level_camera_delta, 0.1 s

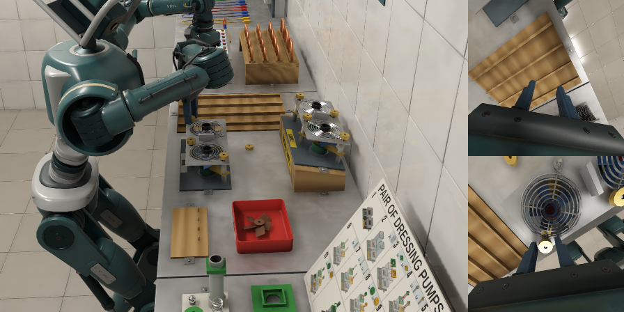R -130 844 1668, 2 100 -2, -34 -1 -94, 34. L -100 766 1896, -1 100 0, -75 -1 67, 42. Base. Camera 942, 0 51 86, 100 0 0

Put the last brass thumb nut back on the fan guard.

R500498501 B500500500
